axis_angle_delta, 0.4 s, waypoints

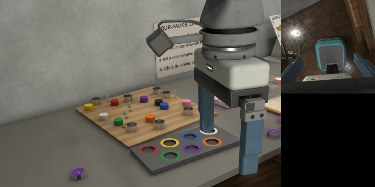R 430 4 311, 0 0 -100, -1 -100 0, 110. Base. Camera 617 356 529, -19 -92 -35, -97 23 -6

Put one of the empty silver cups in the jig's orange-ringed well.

position: -0.1 0.1 0.0; rotation: -0.73 -0.68 -0.06 0.1
base: 4.7 -0.1 -15.4
